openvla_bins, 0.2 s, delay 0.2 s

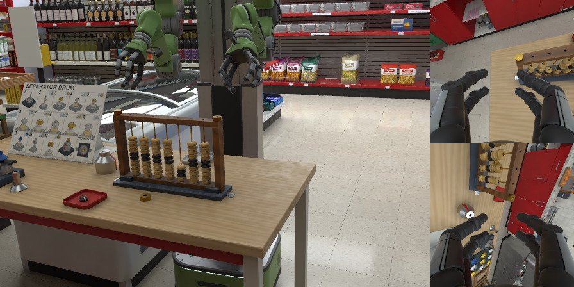R -298 -212 1537, -25 88 -39, -10 -43 -90, 50, tips 18 -33 147, 18 33 147, -18 33 147, -18 -33 147. L 72 -178 1358, -7 89 -44, -83 19 52, 50, tips 18 33 146, 18 -33 147, -18 -33 146, -18 33 146. Base. Camera 1372, -5 -95 -31

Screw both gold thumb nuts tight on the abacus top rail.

done
